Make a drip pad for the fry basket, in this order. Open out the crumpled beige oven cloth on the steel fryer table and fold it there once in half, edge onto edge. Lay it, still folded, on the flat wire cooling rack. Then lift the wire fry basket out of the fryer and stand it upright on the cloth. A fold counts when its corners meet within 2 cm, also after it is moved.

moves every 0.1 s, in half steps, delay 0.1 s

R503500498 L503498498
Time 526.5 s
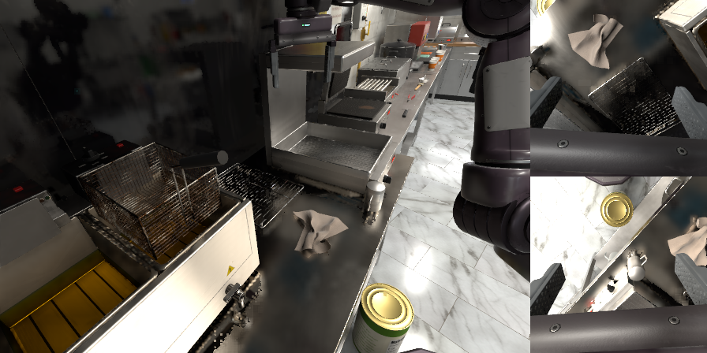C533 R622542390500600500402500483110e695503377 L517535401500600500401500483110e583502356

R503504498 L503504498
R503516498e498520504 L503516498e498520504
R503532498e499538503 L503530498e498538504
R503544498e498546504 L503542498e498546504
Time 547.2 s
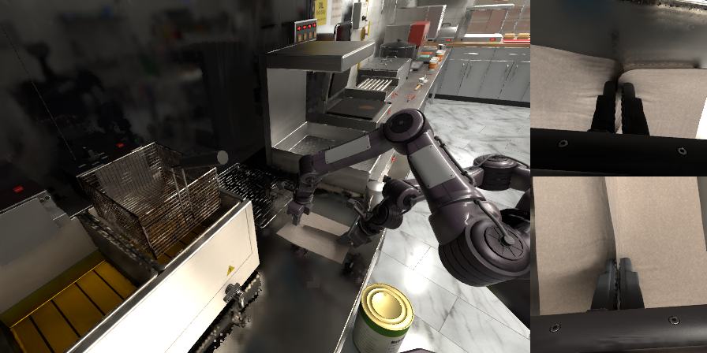C533 R553675408453581534559500581003e657608405 L517676434486599510559500581006e582566394

hold
R503504501 L500502500
R503502501 L500500500
R503500501 L501498497
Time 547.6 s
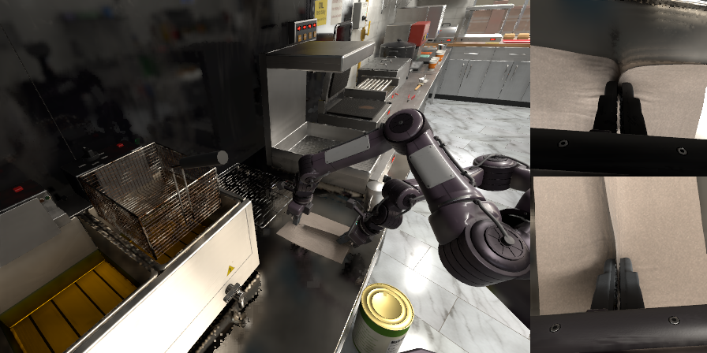C533 R553675408453582534559500581003e657608405 L517676434487599510559499581003e582566394

R502498499 L501496497
hold
L502494499
hold
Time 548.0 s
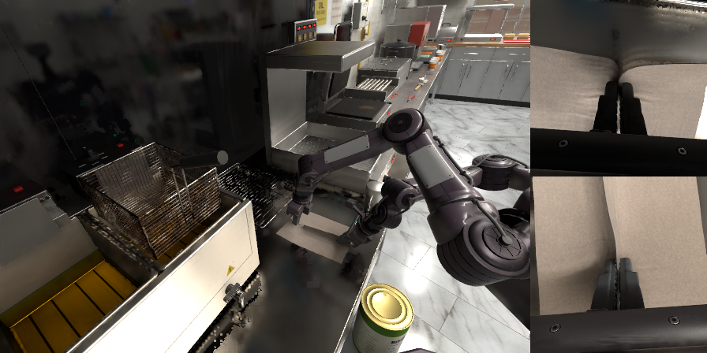C533 R552675408454582534559500581003e657607405 L517676434487599510559499581003e582566394

hold
hold
hold
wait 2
R503488498 L503490498
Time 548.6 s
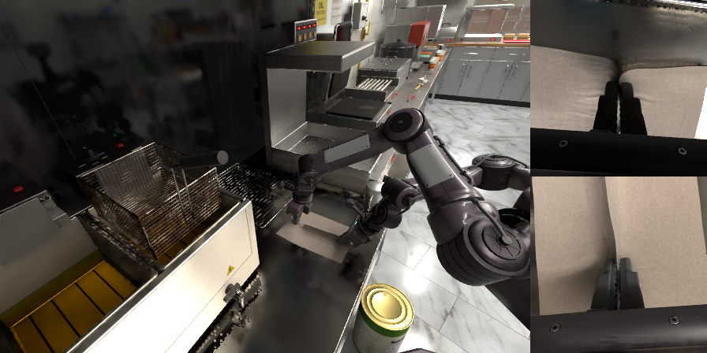C533 R552675408454582534559500581003e657607405 L517675434487599510559500581003e582566394

R503476498 L502478499
R503460498498500501500 L499460498498500501500
R502446499497500502500 L499444498497500502500
R498436501492500507500 L497434502496500505500
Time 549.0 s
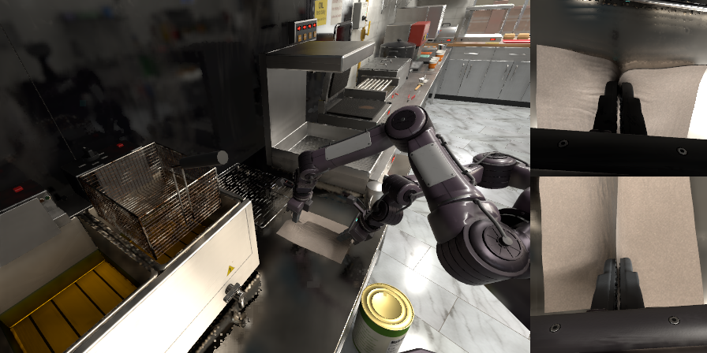C533 R553670408453582533559500581003e657606405 L516671434486599510559500581003e583563393

R495432503485500511500 L492428502492500507500
R491430508480500514500 L486426504489500509500
R483434510477498516500 L478430506485498511500
R470450515475494517500 L464444509484496512500
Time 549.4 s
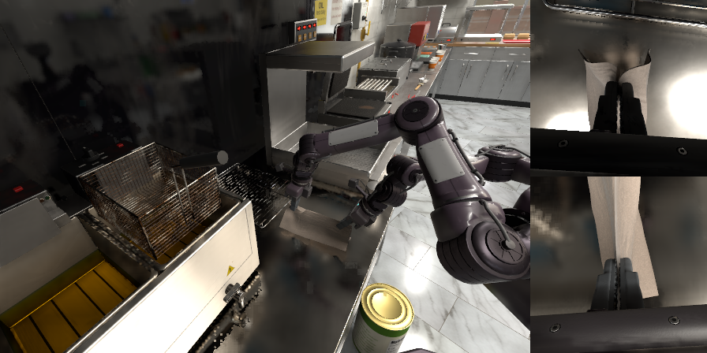C533 R551656409448581525558513580003e660602408 L514656435482598504558507581003e586557390

R457468522475492517500 L450460513484492509500
R452488528477490516500 L442480515484490509500
R454504529478490515500 L444496519487488510500
R472522528485492511500 L466510522492492507500
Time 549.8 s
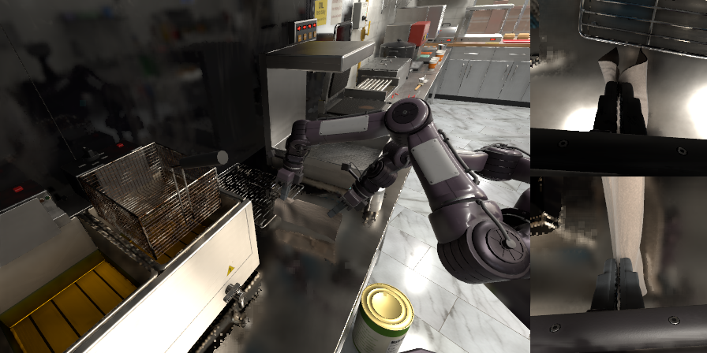C533 R542648414437577507551534579003e660602408 L504647438475596491553521582003e577559391

R494532529496494505500 L490520527498496504500
R515536533504496500500 L512524532505498501500
R527540540509500495500 L525528539510500497500
R532540544510500494500 L530530545513500495500
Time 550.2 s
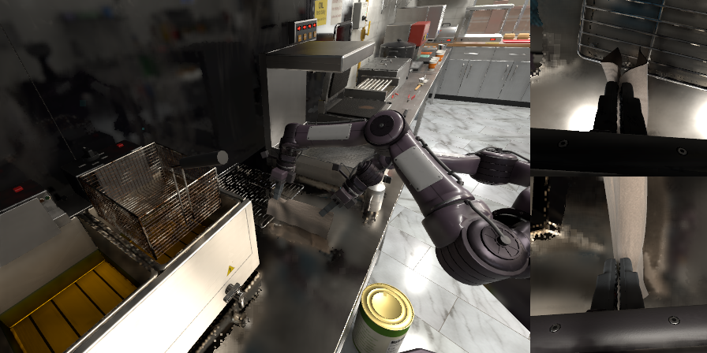C533 R539655422434575500546540579003e658604406 L500652444473595487549525584003e570565392

R531540546512500493500 L529534546515500494500e476538507
R532540548514500492500 L530536547514500492500e473552509
R530540545512500493500 L529538546514500492500e472556507
R531538542512500493500 L528538541512500493500e473556506
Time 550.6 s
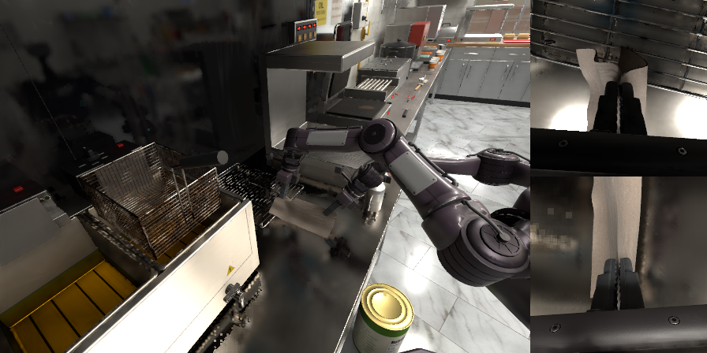C533 R545664432438578507548531582003e660606407 L506659455478598496550514586003e567572393

R529536539512500493500 L528534537513500495500e475552501
R523526528509500495500 L520524527511500496500e478540499
R516516516505500497500 L513516515e482526497
R510506506 L509506504
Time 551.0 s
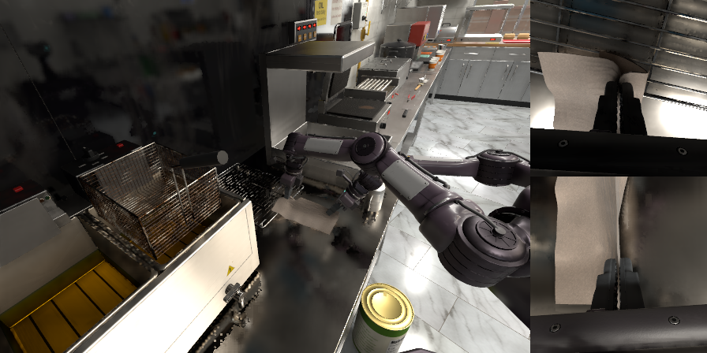C533 R550672441441580513549522585003e662607408 L511667464483598505550505586003e564581394

L504498500503500501500
hold
hold
R500488493 L500488493498500501500
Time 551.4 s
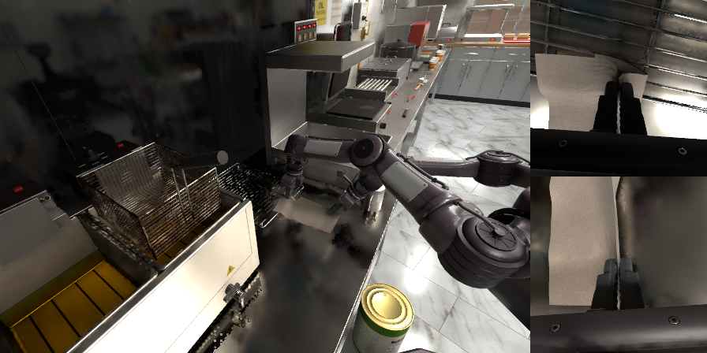C533 R551673442442580514549521585003e662607408 L511668465483598506550503587003e563581394

R498476489497500499500 L498478489497500502500
R497456483495500503500 L497460483493502504500
R494442478493500504500 L494446478491502508500
R491434473491500505500 L490438471487500510500
